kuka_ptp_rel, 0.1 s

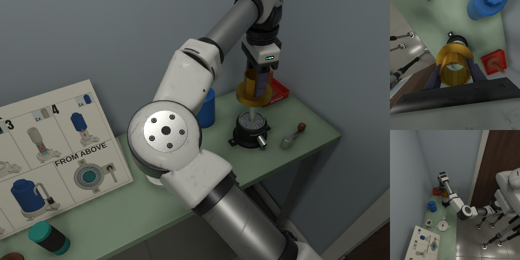R joints -20 115 79 88 65 101 -138, 690 -248 212, 0 0 -100, 91 -42 0, 57. Torso joints 535. Camera 349 152 601, 58 -35 -73, -58 -81 -7

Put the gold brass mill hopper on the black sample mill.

PTP_REL {A1 0.13, A2 -1.05, A3 1.64, A4 1.21, A5 0.95, A6 -1.90, A7 -2.37}
GRIP(46.9)
